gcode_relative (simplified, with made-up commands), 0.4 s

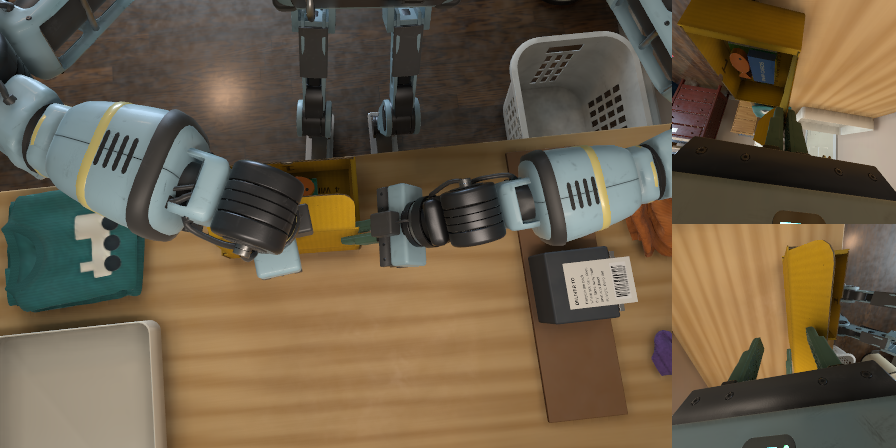R 468 -141 272, 1 -1 -100, -98 -19 -1, 60. L 452 -44 164, 2 -71 -70, 100 1 2, 4. Base. Camera 552 -72 942, -15 1 -99, 2 100 0

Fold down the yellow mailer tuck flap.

T1 G91 G1 X-19.7 Y-0.4 Z-35.2 A0.0 B0.1 C0.2 S56.9
T2 G91 G1 X0.0 Y0.0 Z0.0 A0.0 B0.0 C0.0 S0.0
